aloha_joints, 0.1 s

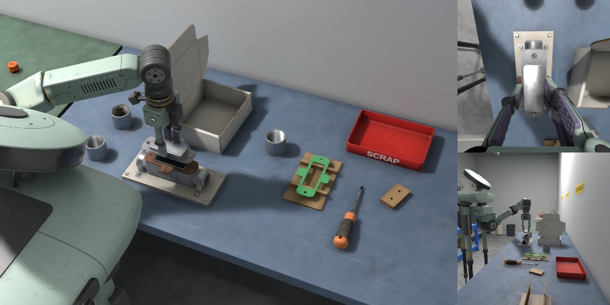R joints -68 110 64 122 60 100 -150, 576 5 126, 0 1 -100, 100 -3 0, 37. Torso joints 590. Base. Camera -346 -634 1249, 61 31 -72, 41 -91 -5
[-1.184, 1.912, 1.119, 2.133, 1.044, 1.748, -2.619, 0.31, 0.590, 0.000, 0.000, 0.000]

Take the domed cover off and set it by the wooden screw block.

[-1.183, 1.948, 1.069, 2.118, 1.050, 1.834, -2.525, 0.01, 0.589, 0.000, 0.000, 0.000]
